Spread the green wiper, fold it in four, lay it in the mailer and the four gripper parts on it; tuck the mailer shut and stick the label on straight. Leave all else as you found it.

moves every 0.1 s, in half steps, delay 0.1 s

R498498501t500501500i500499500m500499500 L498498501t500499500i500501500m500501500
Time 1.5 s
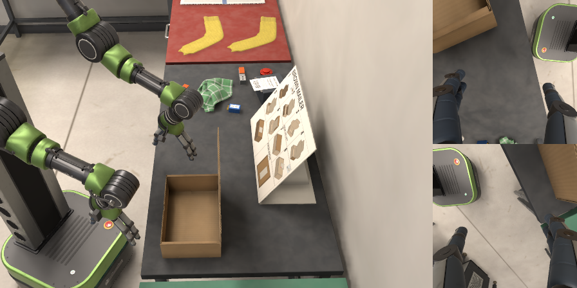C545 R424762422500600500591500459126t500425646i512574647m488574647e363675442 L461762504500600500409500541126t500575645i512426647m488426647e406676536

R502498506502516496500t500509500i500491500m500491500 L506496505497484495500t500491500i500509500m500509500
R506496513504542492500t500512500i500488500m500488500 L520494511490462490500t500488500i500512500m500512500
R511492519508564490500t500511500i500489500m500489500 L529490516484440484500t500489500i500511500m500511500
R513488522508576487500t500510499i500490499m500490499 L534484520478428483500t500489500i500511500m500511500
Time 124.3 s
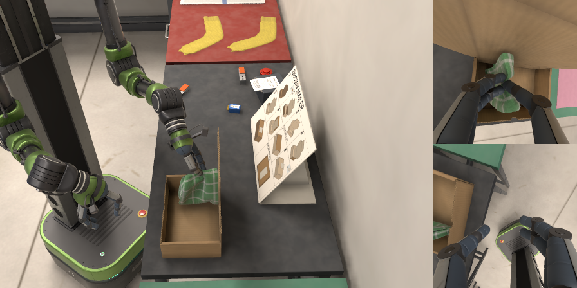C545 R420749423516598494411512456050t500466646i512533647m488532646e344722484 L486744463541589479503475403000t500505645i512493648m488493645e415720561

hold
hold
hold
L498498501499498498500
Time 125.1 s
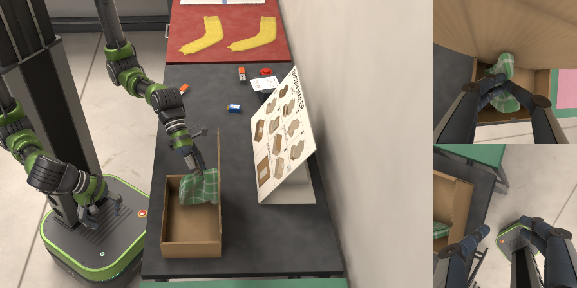C545 R420749423516598494411512456050t500466646i512533647m488532646e344722484 L486744463541589479504475403000t500505644i512493648m488493645e415720562

hold
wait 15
L498516497504500499500
L497534492509498499500
L497550482
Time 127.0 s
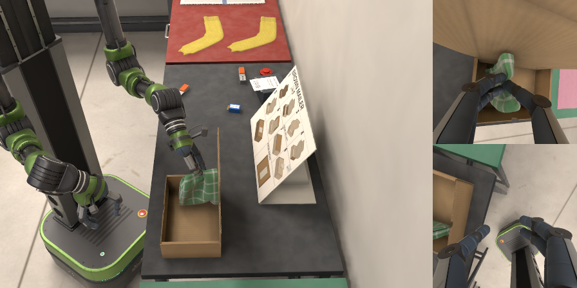C545 R420749423516598494411512456050t500466646i512533647m488532646e344722484 L485745463541589480504476403000t500505645i512493648m488493645e415720562

L499556471
L498560460
L500562451
L500564444
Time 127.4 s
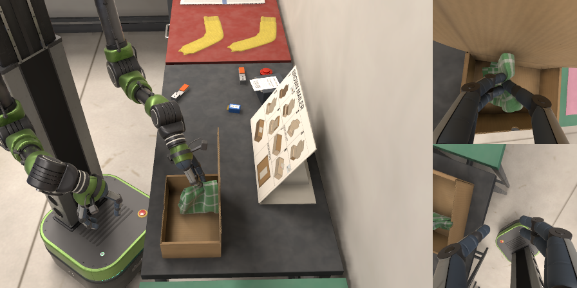C545 R420749423516598494411512456050t500466646i512533647m488532646e344722484 L485753459542589483504479402000t500505645i512493648m488493645e416719558

L500564437
L499564432498502501500
L500562431
L500562431
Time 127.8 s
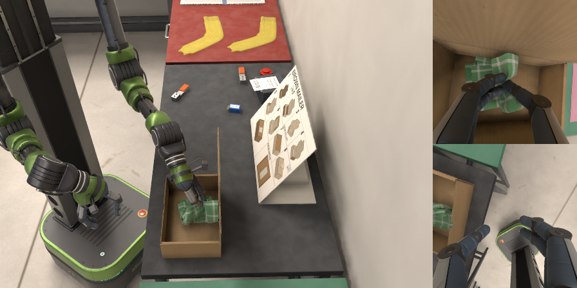C545 R420749423516598494411512456050t500466646i512533647m488532646e344722484 L486766447541589483504479402000t500505645i512493648m488493645e419716551

L500560431500500503500
L499552440
L499542450498500504500
L497532461497502502500
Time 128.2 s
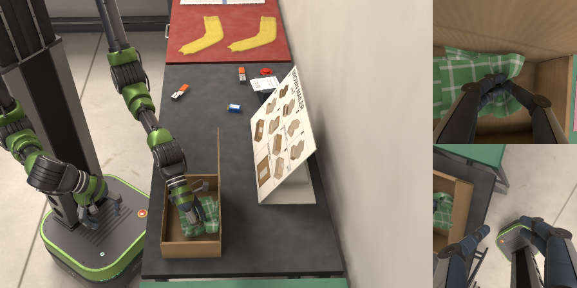C545 R420749423516598494411512456050t500466646i512533647m488532646e344722484 L486776436540590483505480402000t500505645i512493648m488493645e424711539

L498524470495502503500
L499516481
hold
hold
